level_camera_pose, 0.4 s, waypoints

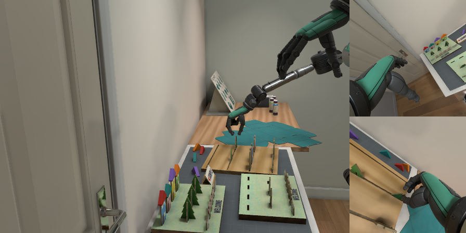R 276 518 1630, 0 100 0, -96 0 29, 16, tips 15 31 125, 24 62 126, 6 62 126, -10 41 66, -22 40 59. L 297 115 779, 0 100 0, 98 0 -19, 96, tips 15 12 123, 21 -106 124, 4 -106 125, -13 -107 122, -28 -104 102. Base. Camera 621, -1 25 97, 100 4 0
R569629657500600500404500529016t500500500i500500500m500500500r500500500l500500500 L574529445500600500598500481096t500500500i500500500m500500500r500500500l500500500 B500500500

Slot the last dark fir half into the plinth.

R569635657499600500404499528004t500506500i499493500m500494500l501500498 L574529445500600500598500480096 B500499500
